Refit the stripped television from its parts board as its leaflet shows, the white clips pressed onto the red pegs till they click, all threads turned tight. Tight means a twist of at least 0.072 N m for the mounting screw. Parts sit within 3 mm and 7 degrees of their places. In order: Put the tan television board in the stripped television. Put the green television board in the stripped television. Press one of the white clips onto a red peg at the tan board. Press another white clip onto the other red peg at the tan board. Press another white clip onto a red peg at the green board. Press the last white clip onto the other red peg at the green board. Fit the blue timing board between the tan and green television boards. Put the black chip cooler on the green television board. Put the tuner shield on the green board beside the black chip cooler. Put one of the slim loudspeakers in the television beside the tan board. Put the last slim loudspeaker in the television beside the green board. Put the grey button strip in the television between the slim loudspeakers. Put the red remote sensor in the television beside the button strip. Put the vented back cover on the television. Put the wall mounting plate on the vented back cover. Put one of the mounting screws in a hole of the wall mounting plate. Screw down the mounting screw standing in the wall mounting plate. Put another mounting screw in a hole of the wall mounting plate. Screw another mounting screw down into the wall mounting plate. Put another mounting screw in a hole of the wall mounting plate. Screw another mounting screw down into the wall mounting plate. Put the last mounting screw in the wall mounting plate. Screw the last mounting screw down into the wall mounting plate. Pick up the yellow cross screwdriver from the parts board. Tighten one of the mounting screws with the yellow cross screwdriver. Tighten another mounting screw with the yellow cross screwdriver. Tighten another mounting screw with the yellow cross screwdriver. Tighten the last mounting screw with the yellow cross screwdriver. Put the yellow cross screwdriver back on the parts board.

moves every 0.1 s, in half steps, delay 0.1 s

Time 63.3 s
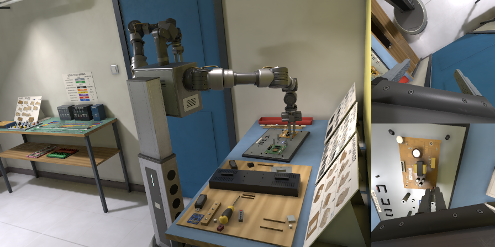C517 R634674677500600500596500471011e605577631 L478561796500600500468500595110e415491785

R501502498500500500500
hold
hold
hold
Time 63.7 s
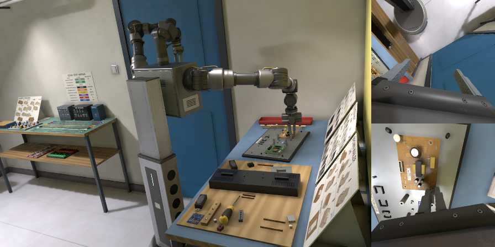C517 R635675677500600500596500471011e605578631 L478561796500600500468500595110e415491785

hold
R498500499
R497504501
R499510502
R499512502
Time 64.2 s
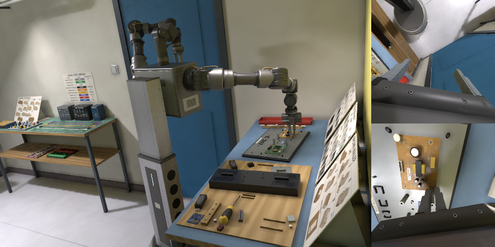C517 R634675677500600500596500471011e605578631 L478561796500600500468500595110e415491785

R500512500
R500510500
R499510502
R500512500
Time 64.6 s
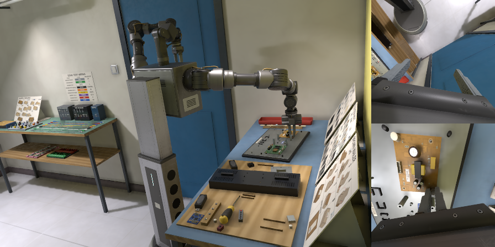C517 R634677677500600500596500471011e605579632 L478561796500600500468500595110e415491785

R500512500
R500518500
R500522500
hold
